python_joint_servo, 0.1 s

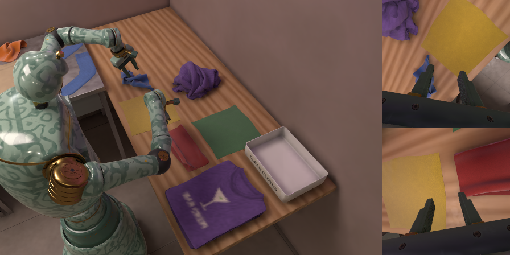R joints 69 -2 -76 78 80 -94 100, 486 126 904, 20 29 -94, 8 -96 -28, 44. L joints 90 75 -74 123 116 -108 13, 438 343 1053, 26 1 -96, -90 -35 -25, 44. Torso joints 336. Base. Camera 198 -813 1984, 27 58 -77, 89 -45 -3
right.servo_j([1.205, -0.031, -1.321, 1.364, 1.403, -1.632, 1.742])
right.gripper.move(0.044)
left.servo_j([1.568, 1.303, -1.293, 2.153, 2.027, -1.883, 0.231])
left.gripper.move(0.044)
torso.move(0.336)
base.move(0.000, 0.000, 0.000)

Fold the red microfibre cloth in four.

right.servo_j([1.241, -0.055, -1.332, 1.333, 1.397, -1.777, 1.813])
left.servo_j([1.567, 1.303, -1.293, 2.152, 2.026, -1.882, 0.230])
